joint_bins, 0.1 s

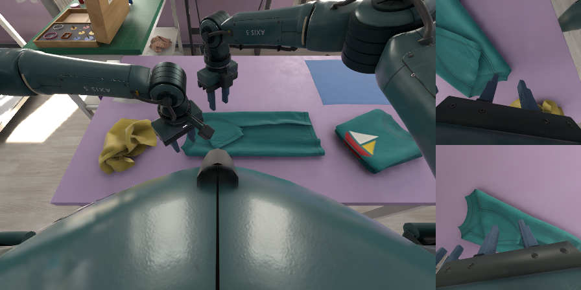R joints 94 3 -111 62 -73 78 14, 523 -4 902, -8 -3 -100, 65 -76 -3, 42. L joints 87 33 -101 118 -102 81 -53, 377 95 890, 7 3 -100, -65 76 -2, 42. Torso joints 396. Base. Head 0 57. Camera 99 0 1310, 54 0 -84, 0 -100 0

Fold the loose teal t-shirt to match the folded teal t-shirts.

126 121 128 118 130 129 140 97 127 126 127 127 125 127 116 97 128 128 128 128 128 128
